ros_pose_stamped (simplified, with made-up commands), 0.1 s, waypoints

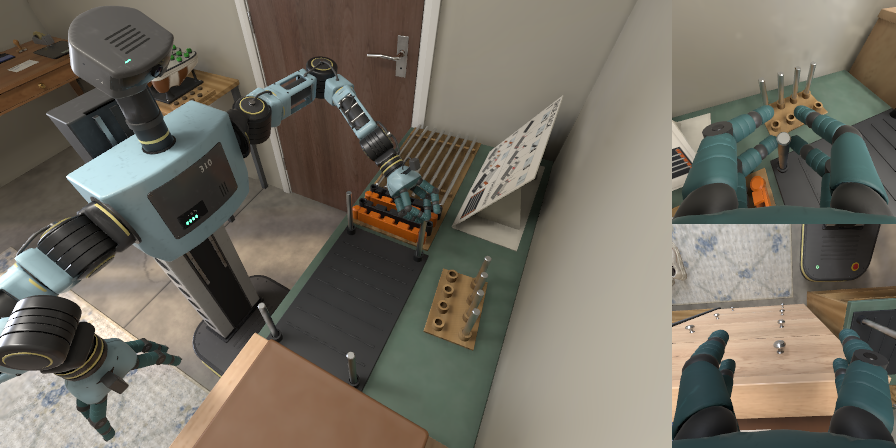R 302 -340 255, 0 0 -100, 0 100 0, 112, tips 19 -66 131, 19 66 131, -19 66 131, -19 -66 131. L 540 304 197, 82 -30 -49, -34 -94 0, 20, tips 19 18 131, 19 -18 131, -19 -13 129, -19 13 129. Base. Camera 707 -274 835, -41 52 -75, 83 55 -7
right_pose: {position: {x: 0.3017, y: -0.3404, z: 0.2549}, orientation: {x: 0.000, y: -1.000, z: 0.001, w: 0.001}}
right_gripper: {position: 0.1117}
right_thumb: {thumb_x: 0.0186, thumb_y: -0.0659, thumb_z: 0.1311}
right_index: {index_x: 0.0186, index_y: 0.0658, index_z: 0.1312}
right_middle: {middle_x: -0.0186, middle_y: 0.0658, middle_z: 0.1312}
right_ring: {ring_x: -0.0186, ring_y: -0.0657, ring_z: 0.1312}
left_pose: {position: {x: 0.5402, y: 0.3036, z: 0.1967}, orientation: {x: 0.851, y: -0.149, z: 0.496, w: 0.089}}
left_gripper: {position: 0.0197}
left_thumb: {thumb_x: 0.0186, thumb_y: 0.0178, thumb_z: 0.1313}
left_index: {index_x: 0.0186, index_y: -0.0181, index_z: 0.1309}
left_middle: {middle_x: -0.0186, middle_y: -0.0134, middle_z: 0.1287}
left_ring: {ring_x: -0.0186, ring_y: 0.0131, ring_z: 0.1288}
base: {forward: 0.0000, left: 0.0000, turn_left: 0.000}

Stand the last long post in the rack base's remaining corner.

right_pose: {position: {x: 0.3013, y: -0.3411, z: 0.2548}, orientation: {x: 0.000, y: -1.000, z: 0.001, w: 0.000}}
right_thumb: {thumb_x: 0.0186, thumb_y: -0.0658, thumb_z: 0.1312}
right_index: {index_x: 0.0186, index_y: 0.0657, index_z: 0.1312}
right_middle: {middle_x: -0.0186, middle_y: 0.0657, middle_z: 0.1312}
left_pose: {position: {x: 0.5400, y: 0.3038, z: 0.1840}, orientation: {x: 0.853, y: -0.149, z: 0.493, w: 0.088}}
left_gripper: {position: 0.0199}
left_index: {index_x: 0.0186, index_y: -0.0180, index_z: 0.1309}
left_middle: {middle_x: -0.0186, middle_y: 0.0030, middle_z: 0.1209}
left_ring: {ring_x: -0.0186, ring_y: -0.0033, ring_z: 0.1209}
base: {forward: 0.0010, left: -0.0006, turn_left: 0.001}
